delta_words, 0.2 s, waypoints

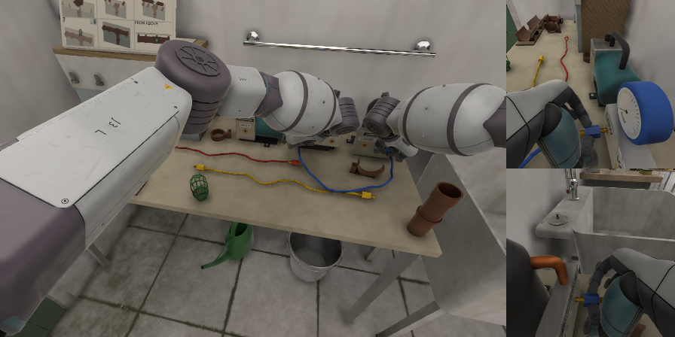R 481 545 652, 3 88 47, 92 15 -35, 3, tips 20 40 132, 32 71 133, 9 56 78. L 172 545 712, 18 85 49, 98 -17 -7, 4, tips 21 -39 133, 27 -72 134, 9 -56 79. Base. Head 16 43. Camera 591, 0 69 73, 100 0 0

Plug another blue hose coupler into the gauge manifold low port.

R down 4 away 3 tipaway 0 close 3t506524488i500480488m500501499 L left 1 down 5 away 2 cw 1 close 4t507472485i505523486m500500500 B500500501 E501500
